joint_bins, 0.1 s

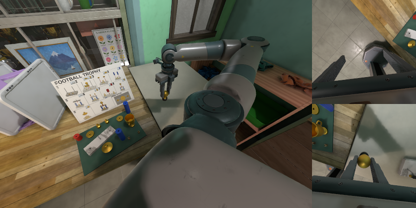R joints 79 100 -83 134 -91 86 52, 329 -502 235, 0 1 -100, -29 -96 -1, 41. L joints 108 72 -83 130 -70 104 -97, 410 365 395, 0 0 -100, 37 -93 0, 128. Torso joints 851. Base. Head -55 50. Camera 97 -64 713, 37 -53 -76, -82 -57 0

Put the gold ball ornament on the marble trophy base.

127 138 129 120 130 127 110 62 128 128 128 128 128 128 128 255 127 128 128 128 128 128
